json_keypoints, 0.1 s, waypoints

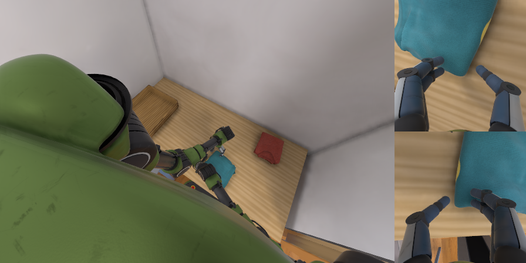R 285 116 53, 32 -7 -95, 7 -99 9, 38, tips 0 -28 145, 12 27 146, -12 27 147. L 419 89 53, -21 -26 -94, -7 97 -25, 59, tips 0 39 145, 12 -38 146, -12 -38 147. Base. Camera 85 35 991, 38 25 -89, 55 -84 0
{"right": {"points": [247.4, 123.5, 166.1, 283.2, 144.4, 49.8, 287.4, 86.7, 55.3], "thumb": [0.0, -28.3, 145.5], "index": [11.5, 26.9, 146.4], "middle": [-11.5, 27.0, 146.7]}, "left": {"points": [443.9, 120.6, 165.7, 416.0, 127.6, 42.6, 421.9, 50.9, 62.5], "thumb": [0.0, 38.8, 145.2], "index": [11.5, -37.7, 146.5], "middle": [-11.5, -37.9, 146.6]}, "base": [0.0, 0.0, 0.000]}

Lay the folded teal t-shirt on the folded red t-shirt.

{"right": {"points": [249.9, 122.9, 156.1, 285.6, 142.0, 39.5, 289.8, 84.3, 45.8], "thumb": [0.0, -28.4, 145.4], "index": [11.5, 27.0, 146.4], "middle": [-11.5, 27.1, 146.7]}, "left": {"points": [447.8, 114.5, 159.8, 419.6, 128.6, 37.3, 425.5, 50.5, 53.0], "thumb": [0.0, 39.0, 145.2], "index": [11.5, -38.1, 146.5], "middle": [-11.5, -38.3, 146.6]}, "base": [0.0, -0.2, 0.000]}
